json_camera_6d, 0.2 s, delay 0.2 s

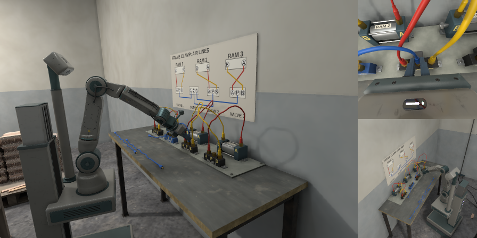R 53 115 1190, 64 59 49, 50 16 -85, 13. Base. Camera 429, -4 -98 -20
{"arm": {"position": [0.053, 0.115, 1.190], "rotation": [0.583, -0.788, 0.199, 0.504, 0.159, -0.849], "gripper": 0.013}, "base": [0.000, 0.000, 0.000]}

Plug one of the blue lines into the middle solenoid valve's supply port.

{"arm": {"position": [0.053, 0.115, 1.190], "rotation": [0.582, -0.789, 0.198, 0.504, 0.159, -0.849], "gripper": 0.023}, "base": [0.000, 0.000, 0.000]}
